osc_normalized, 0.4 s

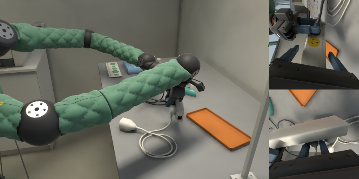R 815 375 126, -34 29 -89, 31 -86 -40, 30. L 824 462 149, 82 -49 -30, -11 37 -92, 100. Camera 1001 -460 610, -33 83 -46, 93 37 0

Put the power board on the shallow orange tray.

[0.000, 0.000, 0.000, 0.000, 0.000, 0.000, 1.00, 0.000, 0.000, 0.000, -0.003, 0.001, -0.003, 0.02]
